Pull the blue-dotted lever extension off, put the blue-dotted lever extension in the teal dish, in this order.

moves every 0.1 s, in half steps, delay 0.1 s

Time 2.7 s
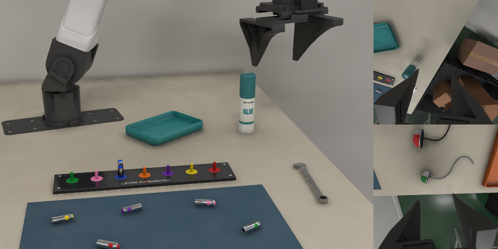C521 R340561351500600502594499535075 L537562481501600500593499536075

hold
L493490493
L480476482
L459470461
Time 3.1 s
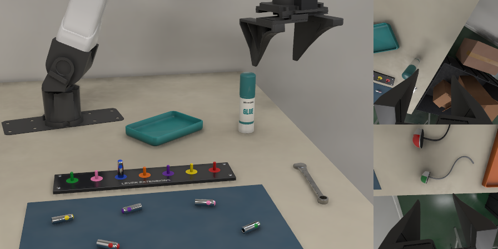C521 R340561351500600502594499535075 L537562481501600500593499536075

L432472436500500500497
L411482417
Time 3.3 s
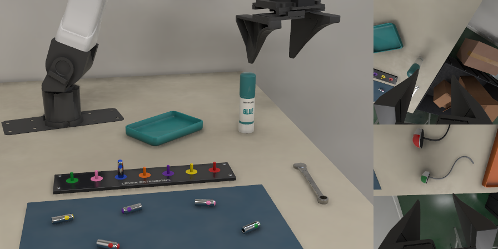C521 R340561351500600502593499535075 L535560478501600500593499536075

L400490412500500500491
L396494411
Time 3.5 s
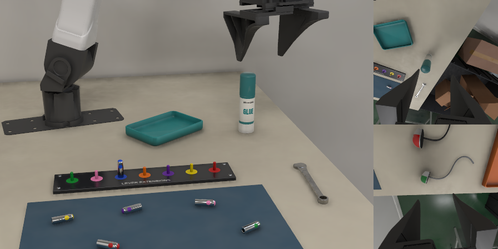C521 R340561351500600502594499535075 L528558471501600500593499535072

L398496412500500500491
L398498410
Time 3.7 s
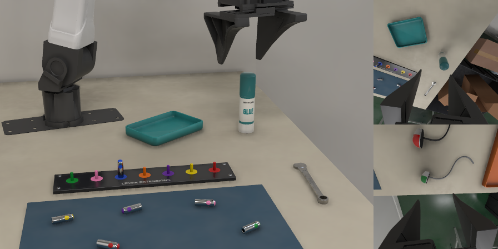C521 R340561351500600502594499535075 L522558465501600500594499535063

L398498409502500500491
L398502409
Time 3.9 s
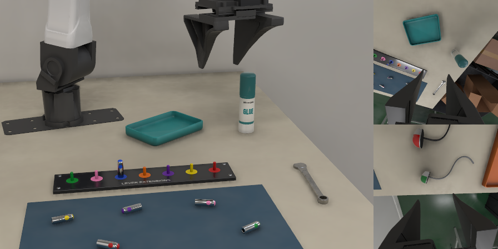C521 R340561351500600502594499535075 L511557455501600499594500535054

L398508409502498500491
L400522412
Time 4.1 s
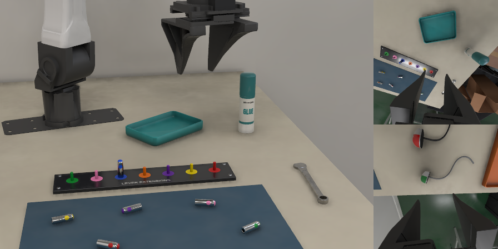C521 R340561351500600502594499535075 L503557447501600500594499535045

L402536416500500500494
L415548425
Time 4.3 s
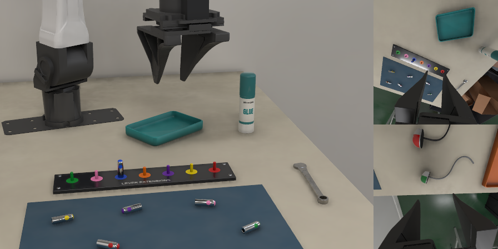C521 R340561351500600502594499535075 L494559439500600500593500536036

L432560438
L452564454
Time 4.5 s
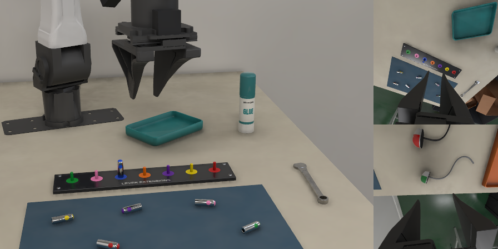C521 R340561351500600502594499535075 L488562433500600499594500535030

L467556471
L481538486
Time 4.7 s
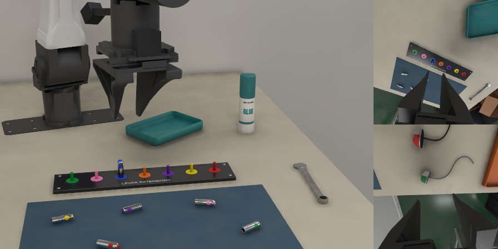C521 R340561351500600502594499535075 L482568427500600499594500535030

hold
L498510498
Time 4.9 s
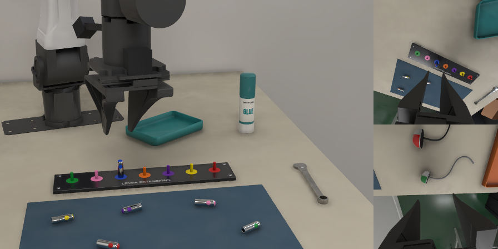C521 R340561351500600502594499535075 L480572425500600499594500535030

hold
hold
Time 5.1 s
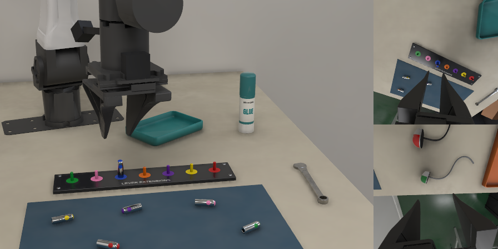C521 R340561351500600502594499535075 L479572425500600499594500535030

L500512504504500500500
L500524504506500499500
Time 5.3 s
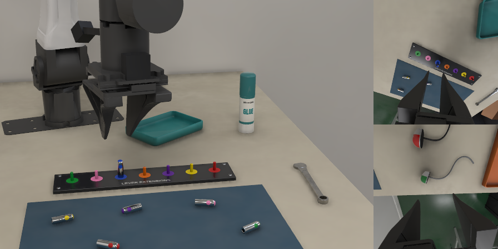C521 R340561351500600502594499535075 L480572425500600499594500535030

L501538506506500499500
L503550508506498499500
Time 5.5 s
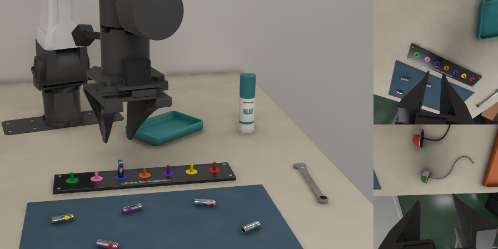C521 R340561351500600502594499535075 L480574425500600500594500535030

L503552508506500499500
L500550504
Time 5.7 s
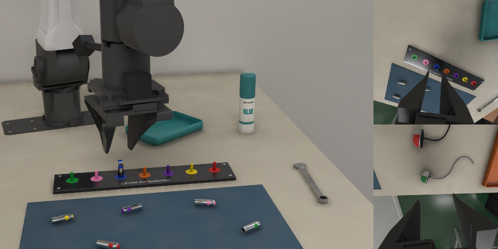C521 R340561351500600502594499535075 L480579426500600502593499536030

L500540502
L502530502
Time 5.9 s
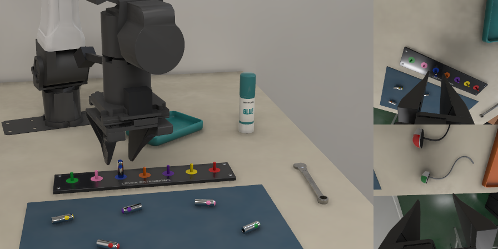C521 R340561351500600502594499535075 L480583426500600503594499535030

L500520502
hold
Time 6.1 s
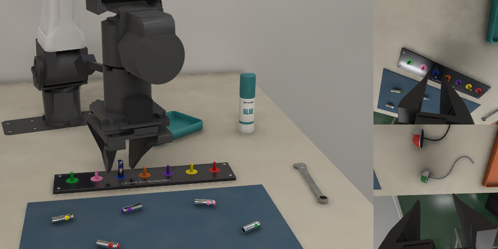C521 R340561351500600502594499535075 L480585426500600503593499535030

hold
L502504504502500498470
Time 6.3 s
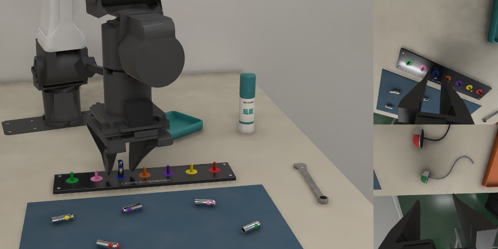C521 R340561351500600502594499535075 L480585426500600503594499535030

hold
hold
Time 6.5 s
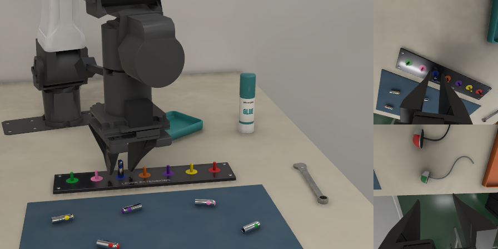C521 R340561351500600502594499535075 L480585426501600504594498535015

L502504502
hold
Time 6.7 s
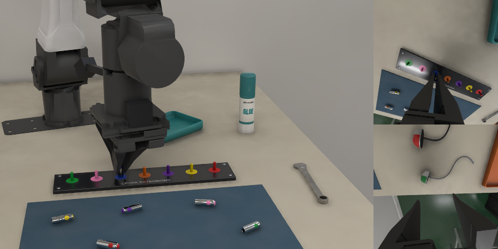C521 R340561351500600502594499535075 L480585426500600504594498535007

L502498502
L502490502
L502476502
L502458500
L502446500
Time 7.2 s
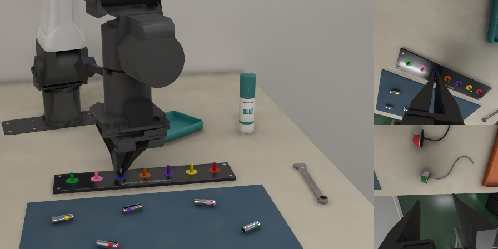C521 R340561351500600502594499535075 L480585426500600504594498535007

L502440500
L502454500
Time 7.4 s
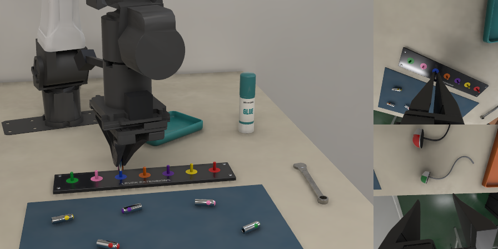C521 R340561351500600502594499535075 L480581426500600504594499535007

hold
hold
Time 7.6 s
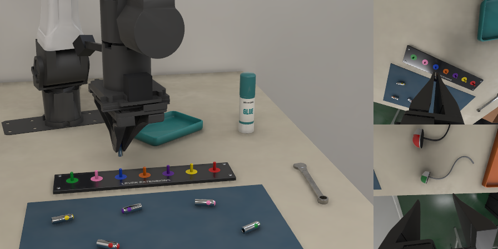C521 R340561351500600502594499535075 L480577426500600503594498535007

L500496502
hold
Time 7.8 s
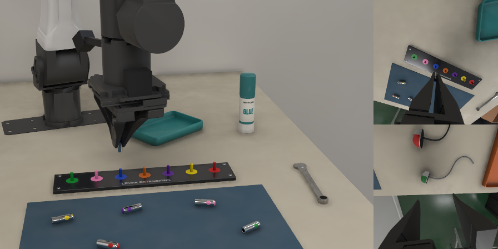C521 R340561351500600502594499535075 L480576426500600504594498535007

L503494514500500500500
L509492533
L515492559500500500500
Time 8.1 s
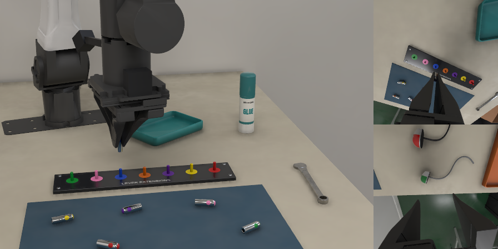C521 R340561351500600502594499535075 L480576426500600504593498536007

L522492586
L525494604500500502500
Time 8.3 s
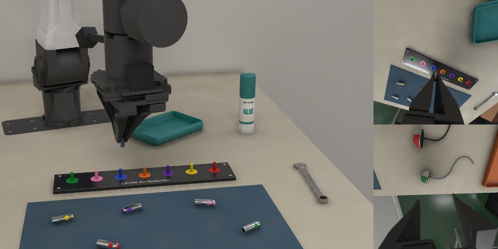C521 R340561351500600502594499535075 L481575429500600503594498535007

L526496612500500502500
L524502614
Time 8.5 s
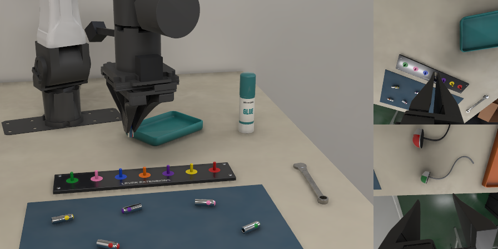C521 R340561351500600502594499535075 L483575438500600503593499536007

L522506615500500504500
L519512609
